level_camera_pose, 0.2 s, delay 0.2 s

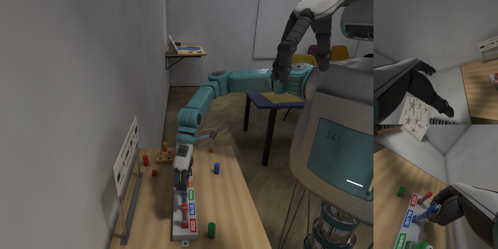R -11 518 628, 1 100 0, -34 0 -94, 17, tips 15 31 124, 24 64 125, 6 64 125. L 189 82 382, 0 100 0, 85 0 53, 96, tips 15 12 123, 21 -106 124, 4 -106 125. Base. Camera 1465, 0 43 90, 100 1 0
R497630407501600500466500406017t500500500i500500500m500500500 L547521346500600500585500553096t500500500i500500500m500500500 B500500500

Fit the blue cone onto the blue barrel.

R497630407500600500466500406002t501510497i499495499m500496499 L547521345
